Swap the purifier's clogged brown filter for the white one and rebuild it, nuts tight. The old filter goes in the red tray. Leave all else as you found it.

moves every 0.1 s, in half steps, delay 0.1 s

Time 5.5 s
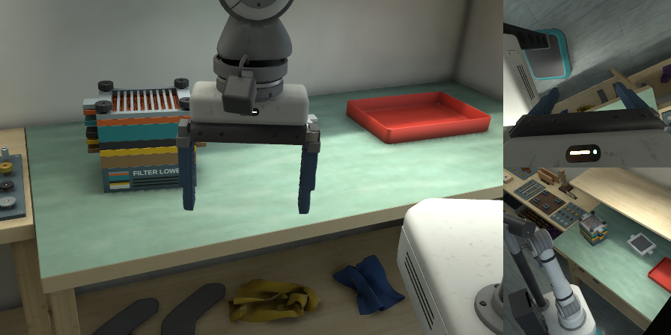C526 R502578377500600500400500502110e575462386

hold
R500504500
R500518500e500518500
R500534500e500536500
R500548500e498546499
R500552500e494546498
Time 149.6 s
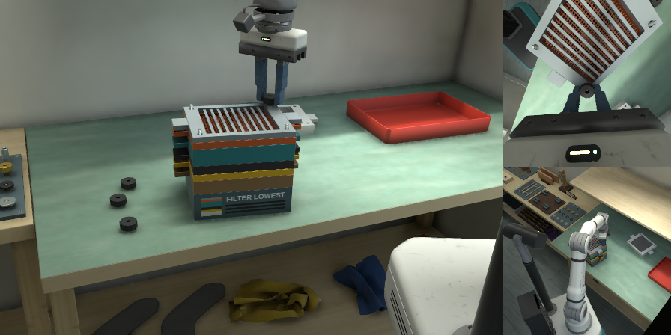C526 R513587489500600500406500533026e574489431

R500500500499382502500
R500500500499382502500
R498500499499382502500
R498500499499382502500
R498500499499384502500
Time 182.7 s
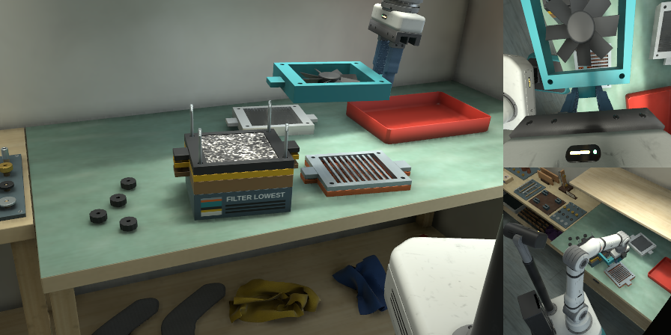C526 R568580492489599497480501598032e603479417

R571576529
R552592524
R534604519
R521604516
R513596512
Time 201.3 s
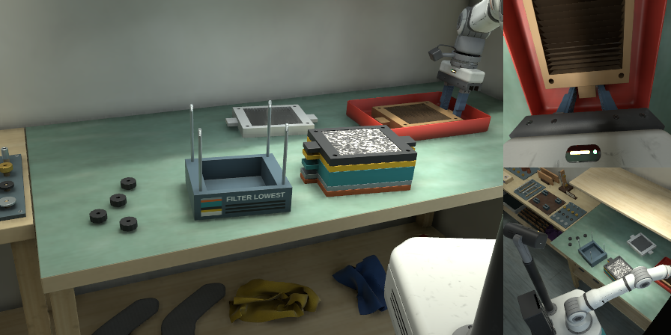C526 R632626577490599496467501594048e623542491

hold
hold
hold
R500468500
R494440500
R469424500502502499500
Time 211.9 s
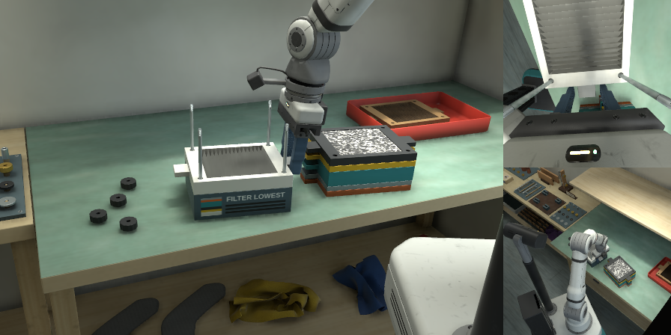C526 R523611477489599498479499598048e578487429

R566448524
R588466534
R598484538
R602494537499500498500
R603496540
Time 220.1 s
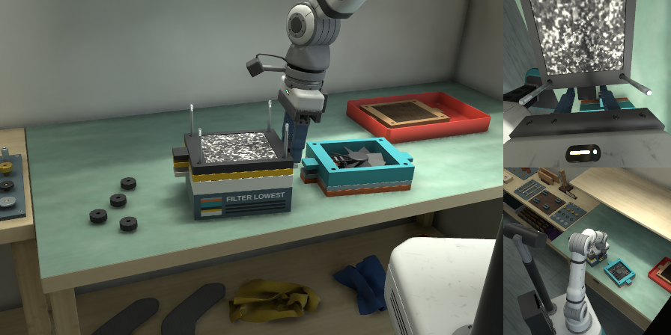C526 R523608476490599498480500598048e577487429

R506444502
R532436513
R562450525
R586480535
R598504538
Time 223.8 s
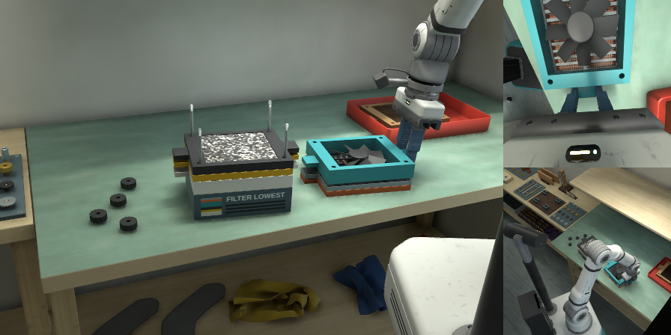C526 R582616499490599498480500598032e600487441

R487398488
R483390487
R477392484
R464400478
R449410474
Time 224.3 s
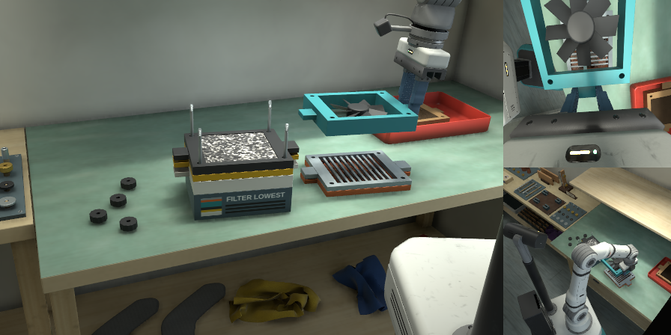C526 R577589495490599498480500598032e603480422

R430430469
R414448467
R402470464
R398482463
R396492462
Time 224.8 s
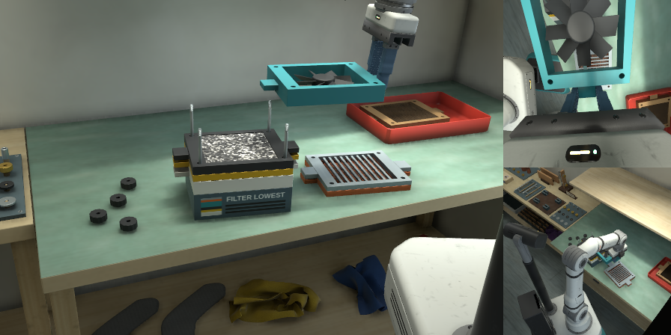C526 R555578487490600498480500598032e601478414

R396496464
R395504466
R397510469
R408514474
R425516480
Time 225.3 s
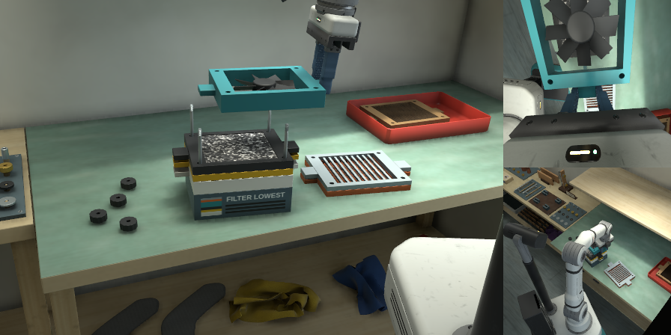C526 R529579478490599498480500598032e592480417

R452522487
R475526493
R492520498
hold
hold
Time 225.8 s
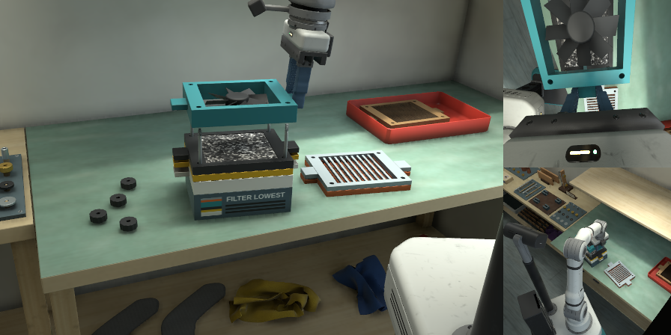C526 R523584476490599498480500598032e587482420

hold
R500500500
R500506500
R502510501
R502510501
R500510500
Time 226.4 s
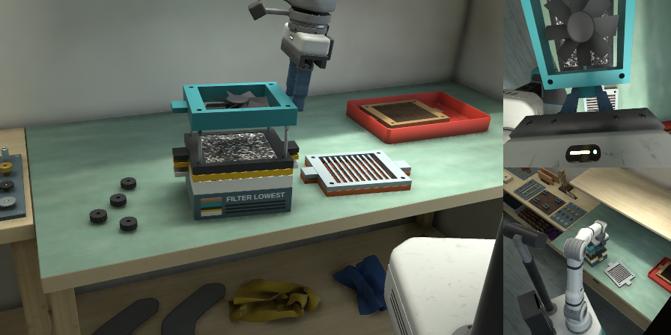C526 R523585477489599498480500598032e587482420

hold
R501502498499498504500
R501498498
R500498500499500502500
hold
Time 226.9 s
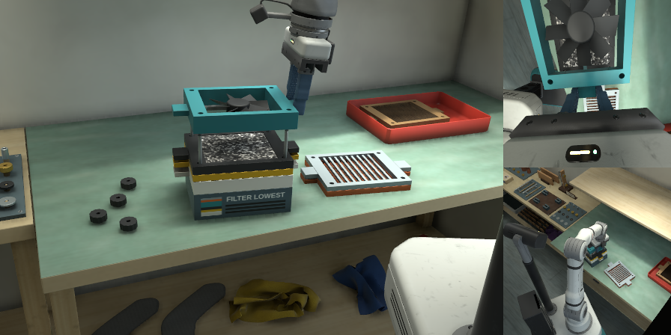C526 R523586476489599498480500598032e587482421

hold
R501518498
R501540498
R500554500
R500550500
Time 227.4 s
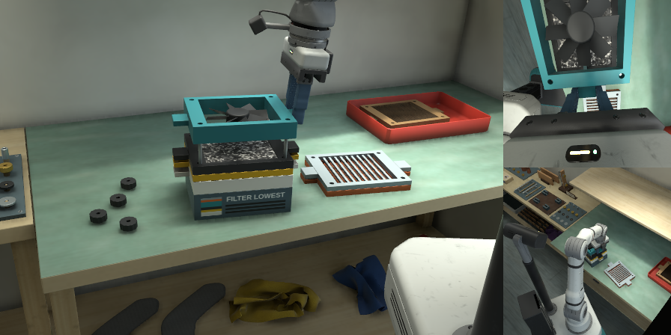C526 R523594477489599498480500598032e584483423

R501540498
R500528500502500501516
R500514500
hold
hold
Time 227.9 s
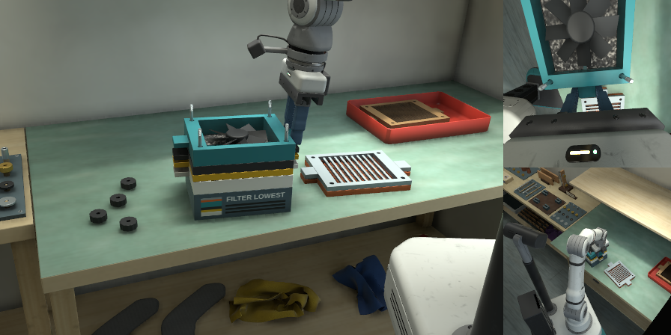C526 R523600476489599498480499598041e581485426

hold
hold
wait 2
R500470500
R506444502
R538444512
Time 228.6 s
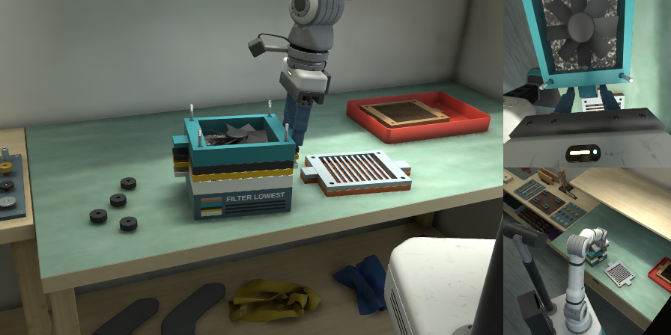C526 R523596477489599498480499598048e584483423

R573472528
R596508538498500499500
R600532537
R600546537
R599548539
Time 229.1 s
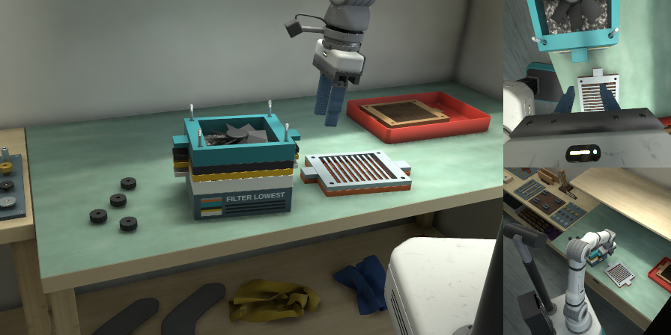C526 R543595484489599498480500598048e592482424

R599548539501502498500
R599546539
R602546537
R599548539
R588552536
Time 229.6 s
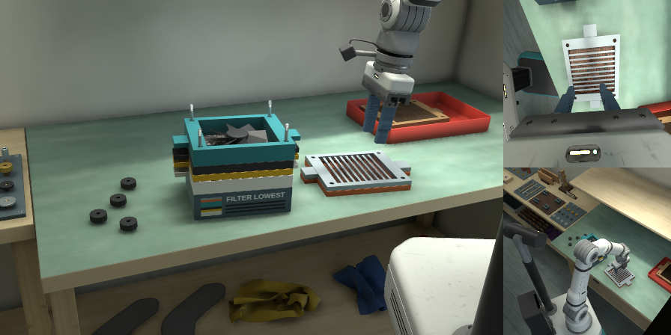C526 R569607494489599498480500598048e598484434

R575554530
R549550519
R524540510
R507524504
R502508501
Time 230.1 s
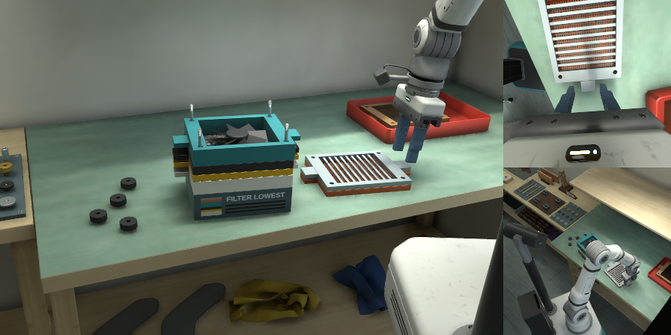C526 R582619499489599498480500598048e600488444

hold
hold
R499516502
R499534502
R499540502
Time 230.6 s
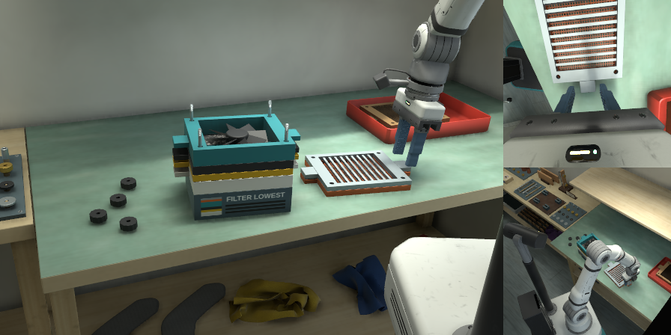C526 R582622499490599498480500598048e599490447

R500532500
R500518500
hold
R500500500
R500500500500500500460
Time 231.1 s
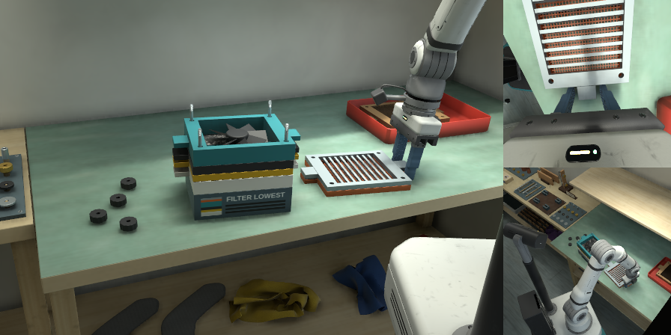C526 R582628500490599498480500598048e598492450

R500500500500500500460
R500500500500500500460
R501500498500500500465
hold
hold
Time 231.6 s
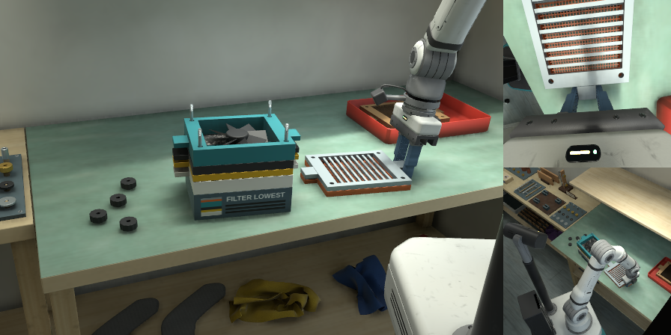C526 R582628500490599498480500598031e598492450

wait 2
R499470498
R497438497
R496406493499500502500
R495392486
R494384484
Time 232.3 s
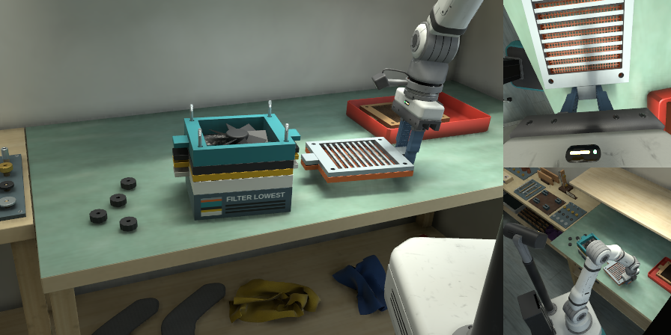C526 R582614499490599498480500598031e601485437

R488384482
R475390479
R457400476
R433418470
R414438465
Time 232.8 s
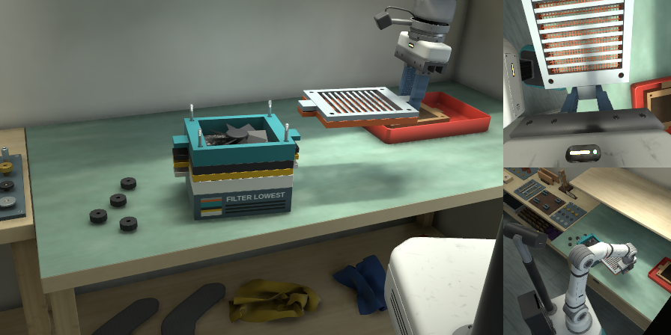C526 R575587493490599498480500598031e603479418

R400458463
R394470464
R391484465
R389494467
R388504469
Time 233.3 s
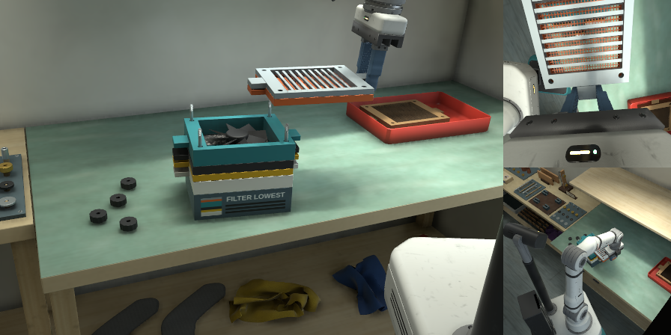C526 R549578484490600498480500598031e598479415

R390512469499498502500
R399518474
R417520478
R445524488
R470528494
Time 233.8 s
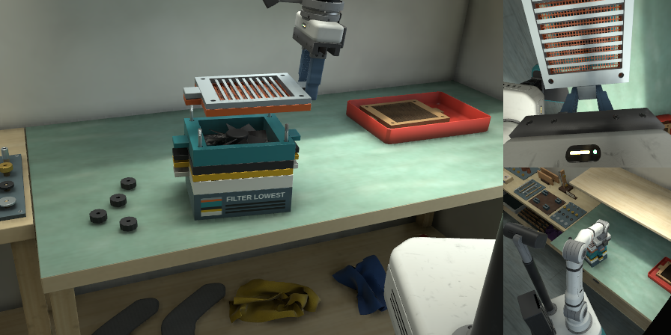C526 R525581477490600498480500598031e588481419

R490520499
R498508499
hold
hold
R500500500
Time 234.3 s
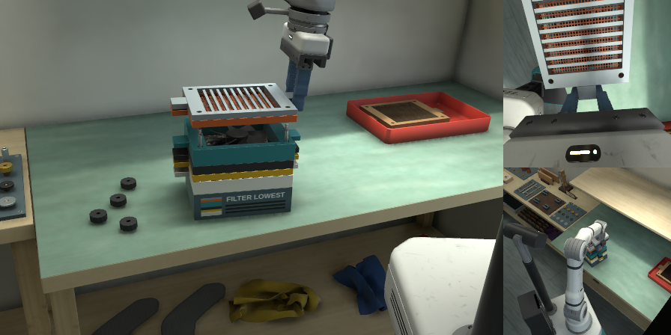C526 R523585477490599498480500598031e587482420

R500504500
R500508500501502502500
R500510500
R501508498499500502500
R500506500
R500506500
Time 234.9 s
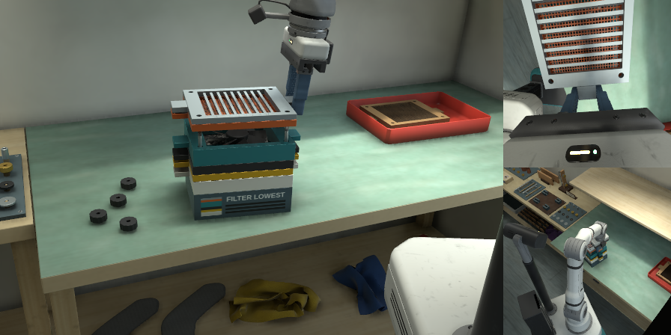C526 R523587476489599498480500598031e586482421

R500504500
hold
hold
R500514500
R500528500
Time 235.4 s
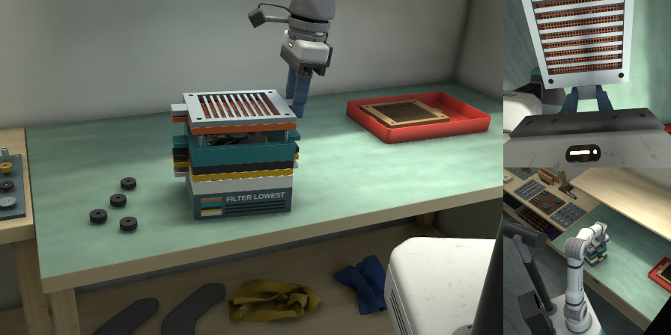C526 R523588477489599498480500598031e585482422

R500532500
R500522500500500500517
R501512498
hold
hold
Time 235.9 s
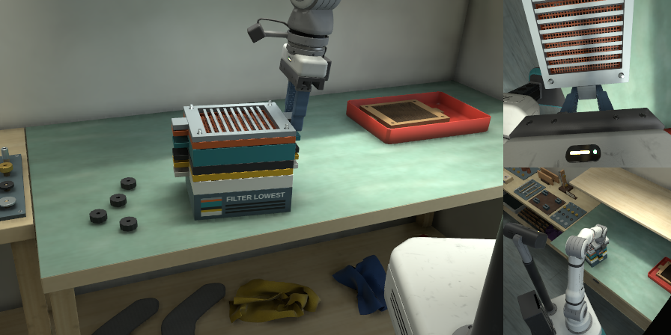C526 R523594477490599498480500598041e583484424

hold
hold
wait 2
R500468500
R492442498500496500494
R467438493500482500500
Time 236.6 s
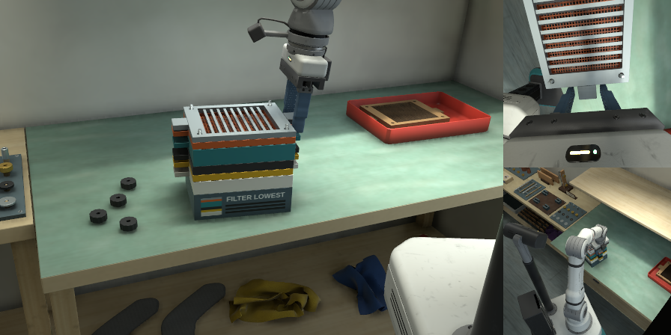C526 R522590477489599498480500598048e585482421

R439456490501468498500
R420472489501462498500
R419478487501460498500
R419480485501458498500
R419484487502458499500
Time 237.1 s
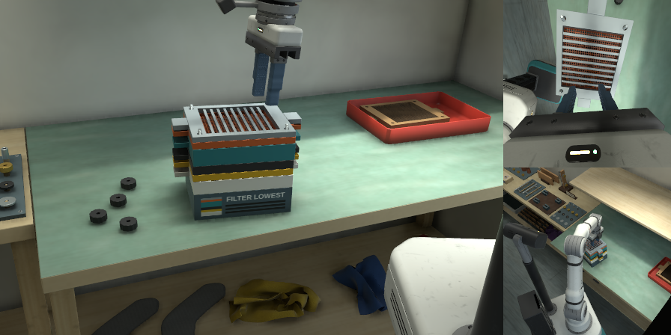C526 R506580474492600496452500588042e576486423

R417488486502460499500
R419492487501460498500
R419498487500460500500
R419502487502460501500
R419506487502460501500
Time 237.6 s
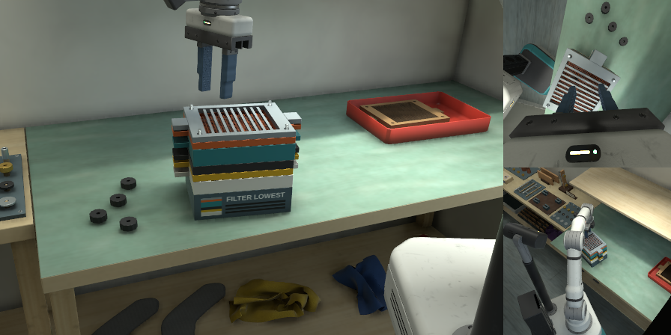C526 R485578470495600494424500565042e561494426

R418512489502460499500
R423520492502458499500
R431528496502458501500
R440536501502460501500
R448546507502460501500
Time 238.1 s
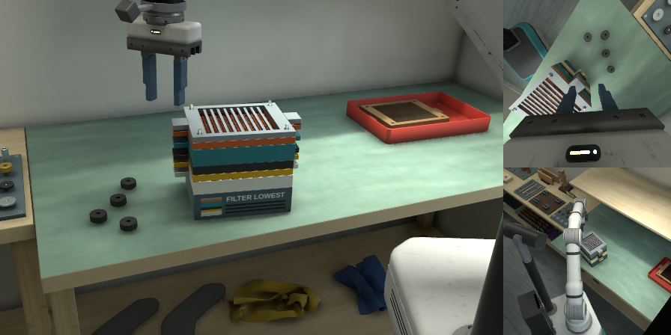C526 R465583468498600495406500533042e546506429

R456556511502460501500
R463564515502460501500
R468570520504460501500
R471574523504460501500
R475576524502460501500
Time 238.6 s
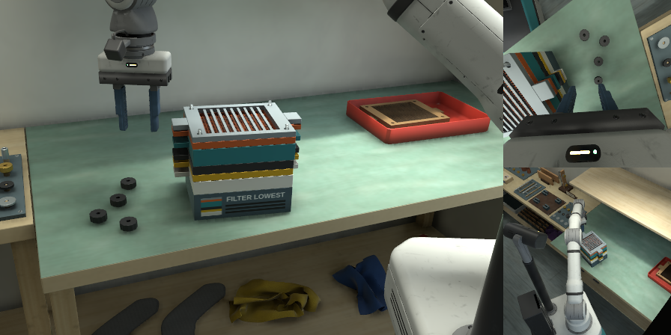C526 R455599472500600498400500498042e535520434

R477578525502460501500
R477574525501462502500
R478568521503466503500
R484556514502476501500
R492544506502486501500
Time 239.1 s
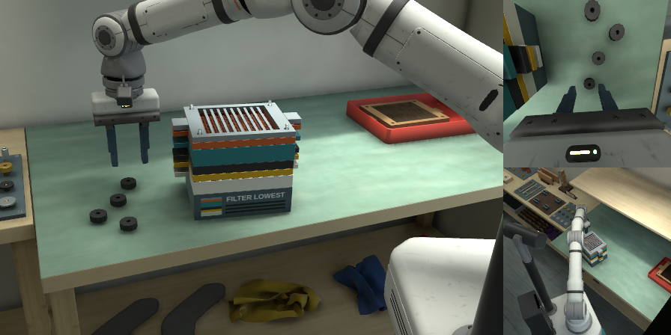C526 R449618478500600499406500465042e528534438

R498524501
R500508500
hold
hold
R500510500
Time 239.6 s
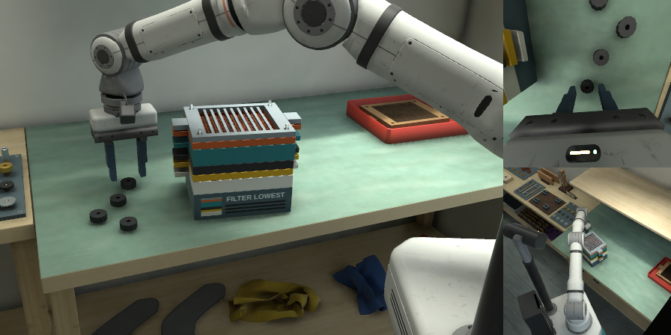C526 R448622478500600500408500462042e527536438

R499522502
R499528502
R499520502
R500510500
hold
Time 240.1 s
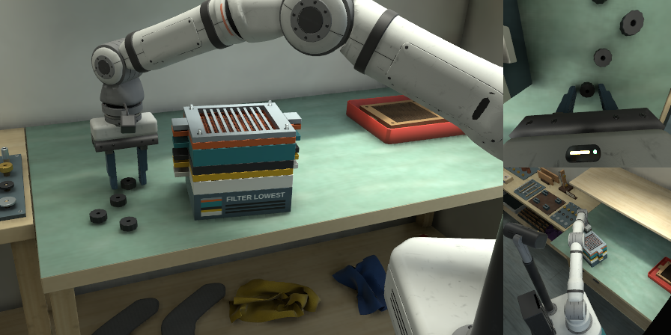C526 R448627479500600500408500462042e526539439

hold
R501500498500500500476
hold
hold
hold
hold
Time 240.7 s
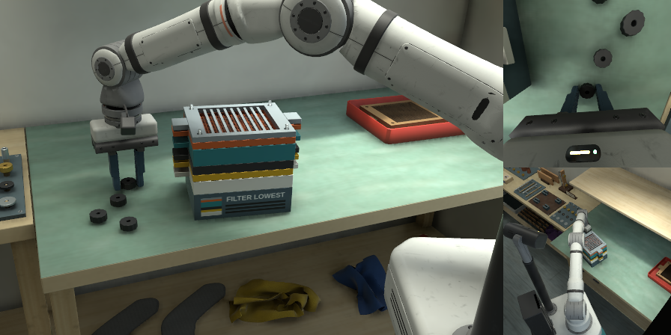C526 R448627478500600500408500462027e526539439

hold
hold
R500500500500500500490
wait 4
R504470499500496500500
R509438496500488500500
R521416491500476500500
R529416485500466500500
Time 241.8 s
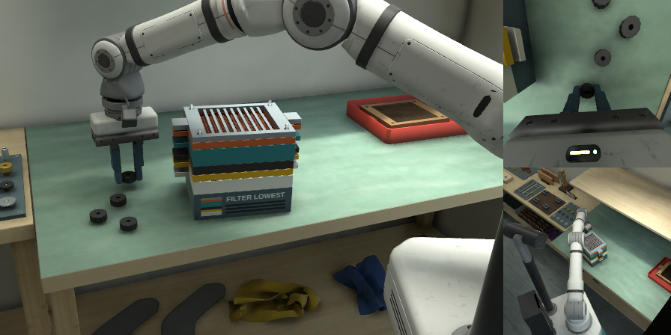C526 R449619478500600500410500457026e529532437

R531418483500460500500
R534416482500458500500
R535418484500458500500
R537422487500460500500
R541428492500460500500
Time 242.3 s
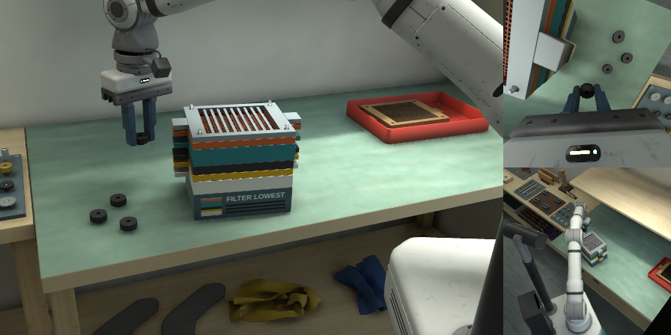C526 R458598474499600500431500428026e539515433

R547434496499460498500
R553440502499458498500
R558446509500458500500
R566454515500460500500
R573460519500460500500
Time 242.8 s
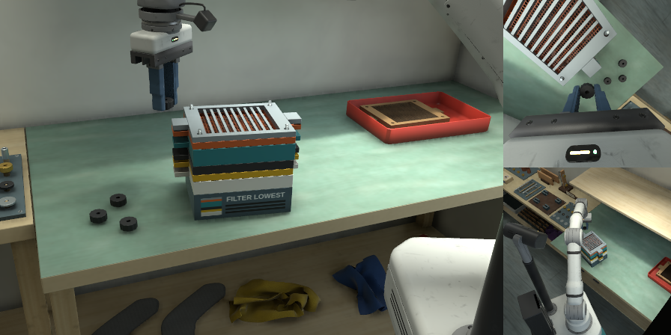C526 R471583474500600500461500408026e552502430

R576466524500460500500
R580468527500458500500
R581474530501458498500
R581480530501458498500
R581488530500460500500
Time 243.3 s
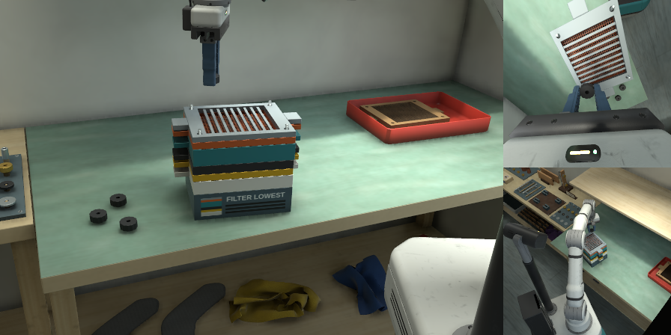C526 R491575481500600500497500400026e566492429

R581494530500460500500
R577500529500462500500
R570506527500466500500
R553512520500474500500
R534516513501484498500
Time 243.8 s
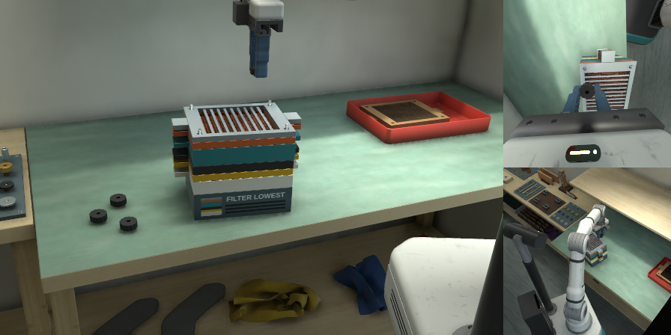C526 R510574488500600499530500405026e576487428

R515512504501492498500
hold
hold
hold
R498524501
